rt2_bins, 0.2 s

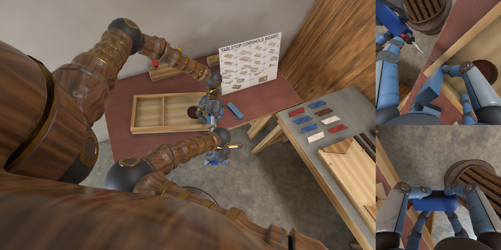R 409 15 46, 3 -2 -100, -95 30 -4, 53, tips 0 -37 176, 35 -3 176, -4 37 178, -39 2 179. L 593 112 72, -21 -13 -97, -46 89 -2, 27, tips 0 23 177, 116 0 177, 2 -24 176, -116 0 177. Base. Camera 93 30 995, 41 18 -90, 41 -91 0

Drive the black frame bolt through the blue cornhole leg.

0 120 124 128 128 128 128 207 130 130 127 127 113 129 113 128 130 127 143 131 129 128 133 128 128 128 239 128 128 128 128 128 128 128 128 128 128 128 128 128 128 128
